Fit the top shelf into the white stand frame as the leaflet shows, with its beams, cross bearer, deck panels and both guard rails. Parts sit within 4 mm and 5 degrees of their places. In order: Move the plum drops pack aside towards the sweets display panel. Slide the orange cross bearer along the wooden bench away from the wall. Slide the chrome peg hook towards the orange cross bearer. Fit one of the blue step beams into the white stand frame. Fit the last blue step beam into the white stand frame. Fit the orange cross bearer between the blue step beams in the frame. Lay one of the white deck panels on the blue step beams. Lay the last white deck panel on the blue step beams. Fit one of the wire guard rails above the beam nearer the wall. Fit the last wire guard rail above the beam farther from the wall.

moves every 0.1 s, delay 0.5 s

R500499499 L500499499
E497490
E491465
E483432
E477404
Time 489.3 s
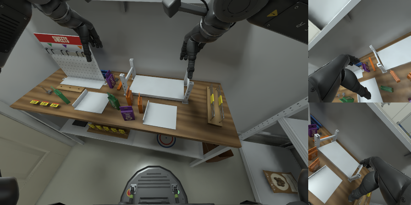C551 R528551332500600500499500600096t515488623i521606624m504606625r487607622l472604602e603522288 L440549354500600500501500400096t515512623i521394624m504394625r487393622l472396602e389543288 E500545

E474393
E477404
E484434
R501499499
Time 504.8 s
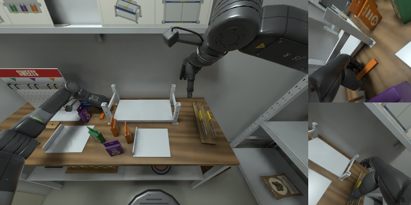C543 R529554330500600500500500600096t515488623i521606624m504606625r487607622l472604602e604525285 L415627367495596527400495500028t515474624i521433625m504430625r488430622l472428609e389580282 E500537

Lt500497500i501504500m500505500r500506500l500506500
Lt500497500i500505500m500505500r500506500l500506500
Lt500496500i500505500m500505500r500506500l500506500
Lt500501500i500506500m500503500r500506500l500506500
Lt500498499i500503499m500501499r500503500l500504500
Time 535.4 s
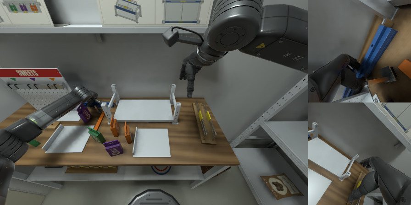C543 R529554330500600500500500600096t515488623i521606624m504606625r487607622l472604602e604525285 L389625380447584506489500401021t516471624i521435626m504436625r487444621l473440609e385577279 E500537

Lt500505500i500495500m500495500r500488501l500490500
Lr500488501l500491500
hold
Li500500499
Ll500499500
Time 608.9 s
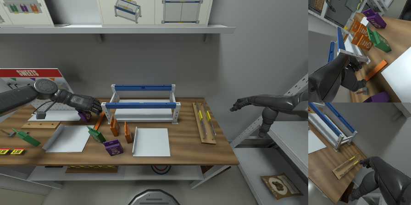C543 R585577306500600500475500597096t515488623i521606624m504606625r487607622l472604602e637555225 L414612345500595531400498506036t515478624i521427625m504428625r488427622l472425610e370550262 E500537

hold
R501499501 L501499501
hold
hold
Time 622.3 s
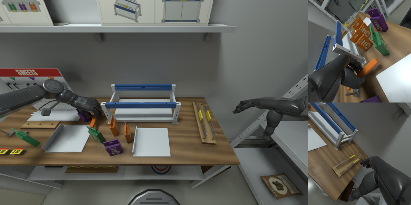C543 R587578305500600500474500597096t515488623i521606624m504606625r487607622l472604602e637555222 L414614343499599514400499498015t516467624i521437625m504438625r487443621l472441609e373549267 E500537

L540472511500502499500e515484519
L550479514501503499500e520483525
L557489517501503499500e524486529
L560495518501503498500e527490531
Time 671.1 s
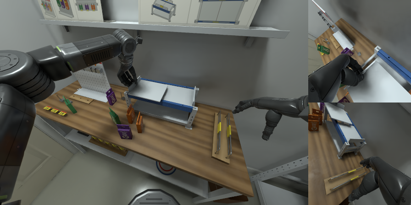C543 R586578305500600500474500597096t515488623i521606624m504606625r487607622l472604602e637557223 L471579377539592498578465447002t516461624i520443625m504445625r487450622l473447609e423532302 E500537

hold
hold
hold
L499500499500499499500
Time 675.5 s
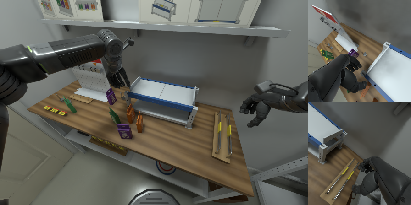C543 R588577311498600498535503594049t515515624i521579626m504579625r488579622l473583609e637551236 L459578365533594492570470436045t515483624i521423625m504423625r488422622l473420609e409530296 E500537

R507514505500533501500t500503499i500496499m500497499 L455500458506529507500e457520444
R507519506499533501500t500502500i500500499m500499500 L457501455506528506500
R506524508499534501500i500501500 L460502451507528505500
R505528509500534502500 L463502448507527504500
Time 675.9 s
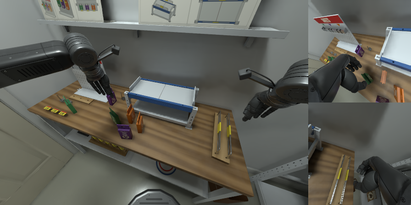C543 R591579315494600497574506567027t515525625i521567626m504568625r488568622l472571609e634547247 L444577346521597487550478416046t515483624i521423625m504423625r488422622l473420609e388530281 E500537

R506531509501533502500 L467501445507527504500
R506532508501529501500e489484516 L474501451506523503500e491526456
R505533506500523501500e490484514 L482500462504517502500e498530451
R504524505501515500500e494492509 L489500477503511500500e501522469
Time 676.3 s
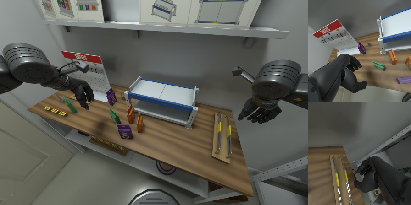C543 R594586318492600499596508527023t515527624i521565625m504566625r488567622l472569609e631544256 L426578329508599490515489402046t515483624i521423625m504423625r488422622l473420609e370538259 E500537

R502515502500507500500 L495500490
L499499498
hold
hold
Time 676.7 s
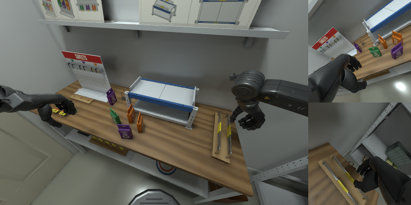C543 R596598321490599503599510488024t515527624i521566625m504566625r488567622l472569609e627544265 L415578311500600498484498401046t515483624i521423625m504423625r488422622l473420609e362553231 E500537

hold
hold
L501499501
R501499500
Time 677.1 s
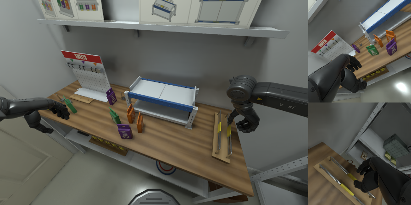C543 R597604322490599505596510474024t515527624i521566625m504566625r488567622l472569609e625542267 L412578304500600501474501403046t515483624i521423625m504423625r488422622l473420609e362559222 E500537

hold
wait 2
R500507500
R501515500
R501525501500500501500
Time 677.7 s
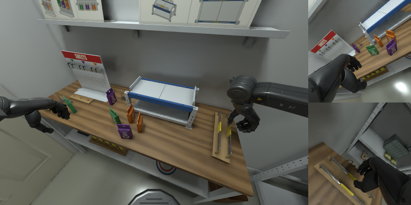C543 R597604322490599505596511474024t515527624i521566625m504566625r488567622l472569609e626542267 L412578305500600500474500403046t515483624i521423625m504423625r488422622l473420609e362559223 E500537

R502529501t500503500i500497500m500497500r500497500l500497500
R501524500t500504499i500498499m500499499
R501515500t500502500i500498500m500498500
Rt500503500i500498500m500499500
R500501500t500506499i500497500m500498500
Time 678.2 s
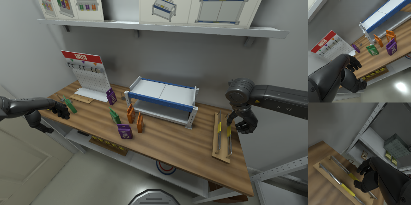C543 R597608323490599505596511475024t515527624i521566625m504566625r488567622l472569609e626543268 L412578305500600500474500403046t515483624i521423625m504423625r488422622l473420609e362559223 E500537

Rt500501500i500499500m500499500
Rt500504499i500498500m500498500r500494500l500494500
Rt500502500i500496500m500496500r500495500l500495500
Rm500495500r500494500l500494500
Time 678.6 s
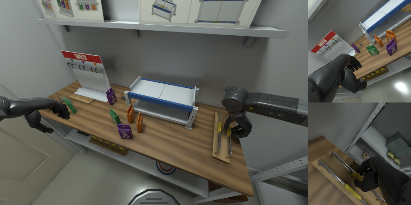C543 R597617323490599505596511474019t515530624i521564625m504564625r488564622l472566609e625546269 L412578305500600500474500403046t515483624i521423625m504423625r488422622l473420609e362559223 E500537

Rt500502501i500495500m500495500r500494500l500494500
Ri500496500m500495500l500494500
Rt500503500i500495500m500495500r500494500l501494500
Rt499500500i500500499m500495500
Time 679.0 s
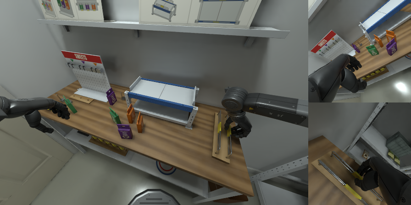C543 R597617323490599505596511474012t515534624i521561625m504562625r488561622l472563609e625546269 L412578305500600500474500403046t515483624i521423625m504423625r488422622l473420609e362559223 E500537

Rt500502500i500499500m500500499r500496500l500497500
Rt500507498i500497499m500500499
Rt501511496i500494498
Rt501512496i499493497m500498499
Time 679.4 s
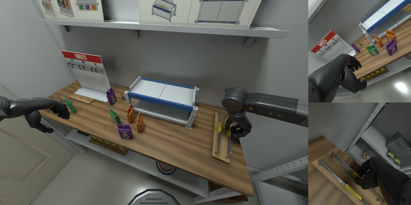C543 R597617323490599505596511474005t515536625i521557626m504556625r488554622l472556609e625546269 L412578305500600500474500403046t515483624i521423625m504423625r488422622l473420609e362559223 E500537

Rr500498499
R500497500i499492498m500497499
R500493500
R500485500
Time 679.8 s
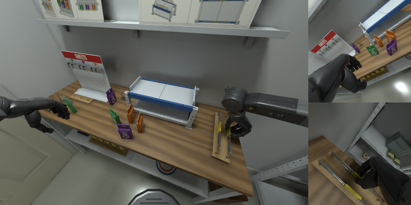C543 R597617323490599505596511474003t515537625i521556626m504554625r487550622l472552609e625546269 L412578305500600500474500403046t515483624i521423625m504423625r488422622l473420609e362559223 E500537

R500478500
R500477499
R500482499
R500489500
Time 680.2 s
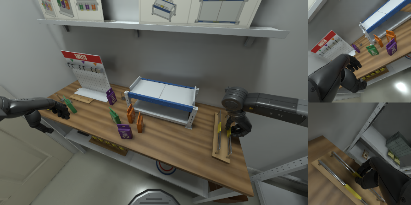C543 R597616323490599505596511474002t515538624i520556626m504554625r487550622l472552609e625546269 L412578305500600500474500403046t515483624i521423625m504423625r488422622l473420609e362559223 E500537

R500495500
hold
hold
R500489500
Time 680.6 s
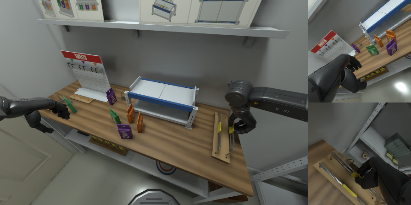C543 R597608323490599505596511474001t515538624i520556626m504553625r487549622l472552609e626544267 L412578305500600500474500403046t515483624i521423625m504423625r488422622l473420609e362559223 E500537

R500477501
R500459502e497479497
R499447502e494466496
R495441502500498500500e491461496
R489445500500495500500e489463497
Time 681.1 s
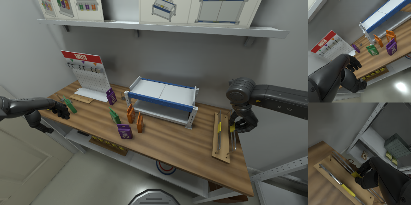C543 R597607323490599505596511474001t515538624i520556626m504553625r487549622l472552609e626543267 L412578305500600500474500403046t515483624i521423625m504423625r488422622l473420609e362559223 E500537

R480451499500490499500e487467499 L500500500
R472458497500486499500e484466500
R461467495499481499500e483470502
R453472493499478499500e481472505
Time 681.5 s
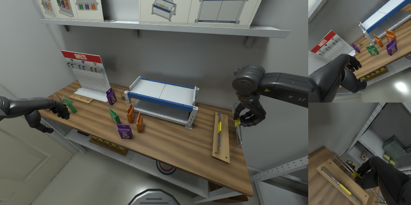C543 R597592323489599505596512474001t515538624i520556626m504553625r487549622l472552609e625536266 L412578305500600500474500403046t515483624i521423625m504423625r488422622l473420609e362559223 E500537

R446479493500474499500e475470506
R444482496500473499500e473471507
R445486503500473499500e471477513
R449488512500475499500e471485518
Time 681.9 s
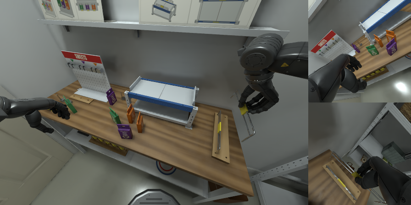C543 R590573323490599504599511487001t515538624i520556626m504553625r487549622l472552609e620522265 L412578305500600500474500403046t515483624i521423625m504423625r488422622l473420609e362559223 E500537

R453491522500477499500e470490521
R457494531500479500500e469494523
R460495540501481500500t500510497i500492497
R462497547501481500500
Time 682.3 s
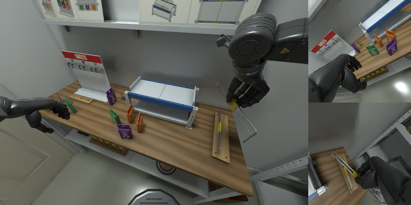C543 R569563321491600500598509520001t515538624i520556626m504553625r487549622l472552609e610510267 L412578305500600500474500403046t515483624i521423625m504423625r488422622l473420609e362559223 E500537

R464498550501482500500
R465498552502482500500
R465498552502483500500
R466499552502483500500
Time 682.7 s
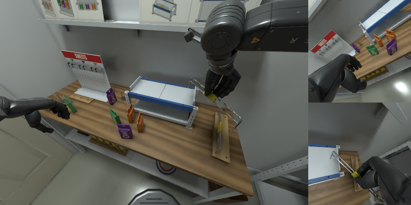C543 R550560328494600497586507551001t515538624i520556626m504553625r487549622l472552609e598505276 L412578305500600500474500403046t515483624i521423625m504423625r488422622l473420609e362559223 E500537

R470501552502482500500
R475505552502480500500
R482512551502479500500
R489517551503478500500
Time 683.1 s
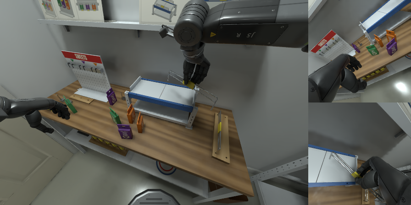C543 R534559348495600496570506571001t515537624i521555626m504553625r487550622l472552609e584507287 L412579305500600500474500403046t515483624i521423625m504423625r488422622l473420609e362559223 E500537

R496523549503478500500
R502526545503479500500
R505524530502485500500
R505517515502492500500
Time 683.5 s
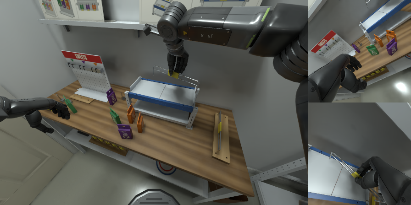C543 R521560369497600496549505587001t515537624i521555626m504553625r487550622l472552609e570514296 L412579305500600500474500403046t515483624i521423625m504423625r488422622l473420609e363559223 E500537

R504508504
R503502501
hold
hold
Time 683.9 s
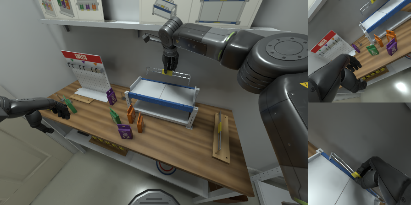C543 R517569388499600497520503598001t515537624i521555626m504553625r487550622l472552609e562526303 L412579305500600500474500403046t515483624i521423625m504423625r488422622l473420609e363559223 E500537

hold
hold
hold
R503498498
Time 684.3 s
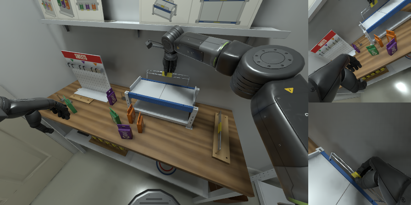C543 R517574392499600498513502599001t515537624i521555626m504553625r487550622l472552609e562530304 L412578305500600500474500403046t515483624i521423625m504423625r488422622l473420609e362559222 E500537

hold
R502498498
hold
hold
hold
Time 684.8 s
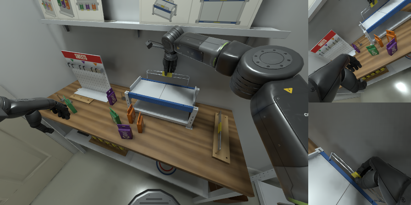C543 R518574393499600498513502599001t515537624i521555626m504553625r487550622l472552609e562530304 L412579305500600500474500403046t515483624i521423625m504423625r488422622l473420609e363559222 E500537

R501499499499501500500
R501500499
R501501499499502500500
R501503498500503500500
R501504498500502500500
R501505499
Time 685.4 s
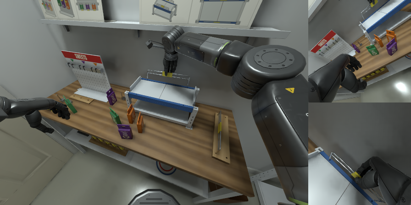C543 R518574392499600499513502599001t515537624i521555626m504553625r487550622l472552609e562530304 L412579305500600500474500403046t515483624i521423625m504423625r488422622l473420609e363559222 E500537

R501505499
R501505499
R501503499
hold
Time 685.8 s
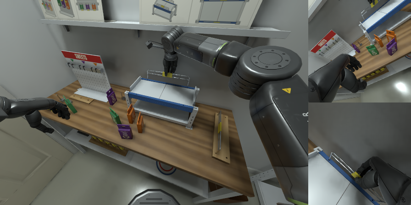C543 R518575392499600497516503599001t515537624i521555626m504553625r487550622l472552609e561530304 L412579305500600500474500403046t515483624i521423625m504423625r488422622l473420609e363559222 E500537

hold
hold
R501501499498500501500
R502503500497500501500
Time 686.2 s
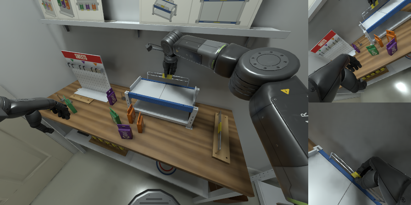C543 R518577392499600497516503599001t515537624i521555626m504553625r487550622l472552609e562531305 L412579305500600500474500403046t515483624i521423625m504423625r488422622l473420609e363559222 E500537

R502506501495500502500
R502507501495500502500
R501505500
R500502498501499500500
R500499496504500499500
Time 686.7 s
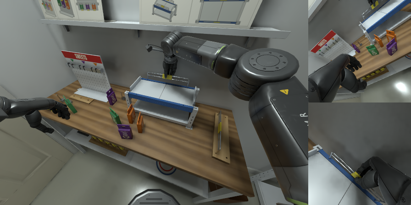C543 R518578392498600497516504599001t515537624i521555626m504553625r487550622l472552609e561532305 L412578305500600500474500403046t515483624i521423625m504423625r488422622l473420609e363559222 E500537

R500499495506500498500
hold
hold
hold
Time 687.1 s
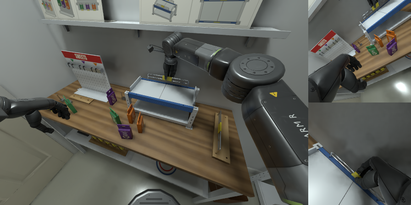C543 R518581393496599490516510598001t515537624i521555626m504553625r487550622l472552609e559535306 L412579305500600500474500403046t515483624i521423625m504423625r488422622l473420609e363559222 E500537

hold
Rt500508498i500494498
Rt500503499i500498499m500499499r500499500
Rt500499500i500501500m500501500r500501500l500501500
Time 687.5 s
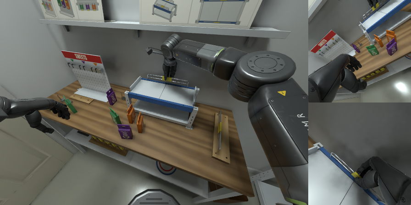C543 R518581392498600496516504599002t515537624i521555626m504553625r487550622l472552609e562533305 L412578305500600500474500403046t515483624i521423625m504423625r488422622l473420609e362559223 E500537

Rt500499500i500501500m500502500r500502500l500502500
Rt500498500i500502500m500503500r500503500l500503500
Rt500498500i500503500m500503500r500503500l500503500
Rt500495500i500506500m500506501r500507500l500506500
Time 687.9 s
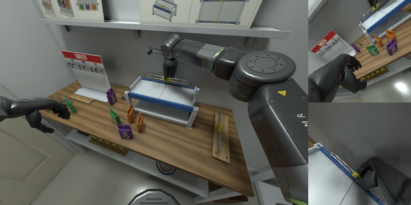C543 R518581392498600496516504599002t515537625i521555626m504553625r487550622l472552609e562533305 L412579305500600500474500403046t515483624i521423625m504423625r488422622l473420609e363559223 E500537

Rt500492500i500509500m500510501r500512500l500510500
Rt500494500
Rr500509500l500507500
Rm500502500l501506500
hold
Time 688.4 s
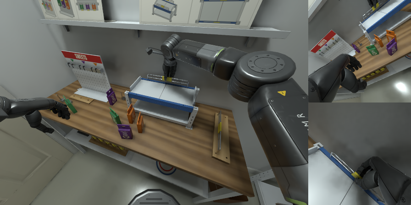C543 R518581392498600496516504599007t515534625i521558626m504556624r487552622l472555609e562533305 L412579305500600500474500403046t515483624i521423625m504423625r488422622l473420609e363559222 E500537

hold
R502492498
R503485496501502500500
R509478490501508500500
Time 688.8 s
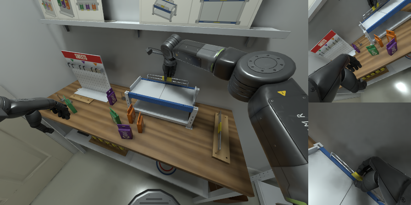C543 R518581392498600496516504599023t515528625i521566626m504565625r487565622l472565609e562533305 L412579305500600500474500403046t515483624i521423625m504423625r488422622l473420609e363559223 E500537

R516477482500516500500
R525479473500524500500
R531484466500529499500
R536489462500531499500
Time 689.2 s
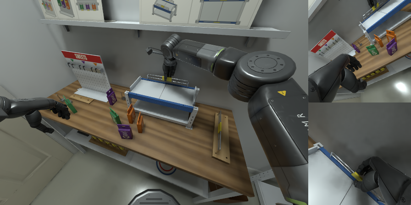C543 R518581392498600496516504599024t515527625i521567626m504566625r487567622l473569609e562533305 L412579305500600500474500403046t515483624i521423625m504423625r488422622l473420609e363559222 E500537

R538492459500530499500
R539496457500529499500
R541498456500527499500e527485483
R545500457499526499500e529488482
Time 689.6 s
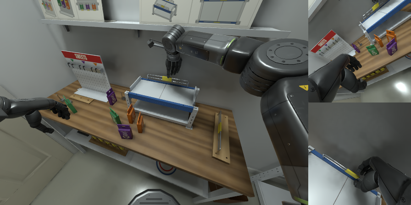C543 R523572386498600497535503594024t515527625i521567626m504566625r487567622l473569609e567525302 L412579305500600500474500403046t515483624i521423625m504423625r488422622l473420609e363559222 E500537

R548501458499525500500e532492481
R550504461499525500500e532497482
R549509464499525499500e530501483
R547516467498525499500e528506486
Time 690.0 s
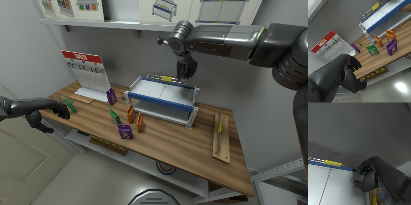C543 R538569370498600500570502571024t515527625i521567626m504566625r487567622l473569609e578518296 L412579305500600500474500403046t515483624i521423625m504423625r488422622l473420609e362559223 E500537

R543524469499524499500e526509488
R540534469499524499500
R536542469499523499500
R533546470499523500500
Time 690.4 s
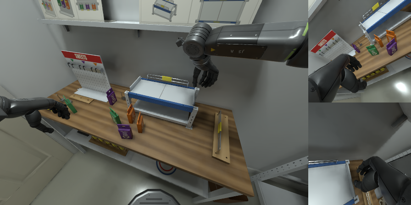C543 R556570354498600501591501542024t515527625i521567626m504566625r487567622l473569609e591514288 L412578305500600500474500403046t515483624i521423625m504423625r488422622l473420609e362559223 E500537

R530547471499522500500
R525546476499518500500
R517539483499512499500
R510525491499507499500
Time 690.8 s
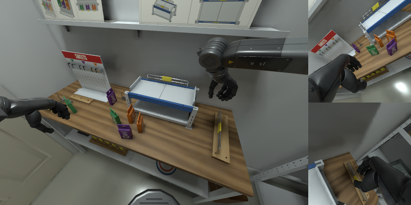C543 R573579341500600501600500509024t515527625i521567626m504566625r487567622l473569609e602517283 L412578305501600500474500403046t515483624i521423625m504423625r488422622l473420609e362559223 E500537

Re500502501
hold
hold
R500499499
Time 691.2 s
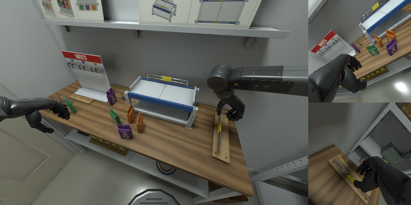C543 R585598330500600500598500480024t515527625i521567626m504566625r487567622l473569609e611527280 L412578305500600500474500403046t515483624i521423625m504423625r488422622l473420609e362559223 E500537

R500503499
R500510500
R500519500
R500527500
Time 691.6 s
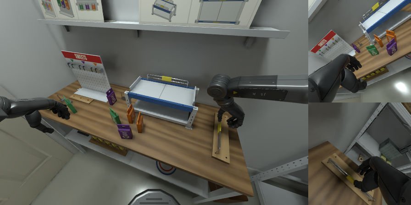C543 R588604327501600499597499474024t515527625i521567626m504566625r487567622l473569609e611529281 L412578305500600500474500403046t515483624i521423625m504423625r488422622l473420609e362559223 E500537

R500527500t500504500i500498500m500499500r500497500l500497500
R501519500t500508498i500496499m500498499
R501509500t500503500i500498500m500499500
Ri500498500m500498500
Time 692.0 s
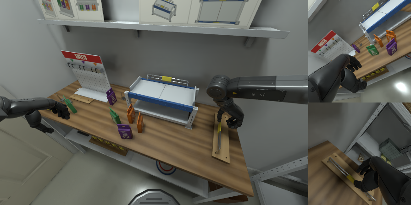C543 R587606327501600499597499474024t515527625i521567626m504566625r487567622l473569609e611530281 L412578305500600500474500403046t515483624i521423625m504423625r488422622l473420609e362559223 E500537

R500500499
Rt500502500i500497500m500498500r500497500l500497500
Rt500505500i500494500m500495500r500494500l500495500
Rt500505500l500495500
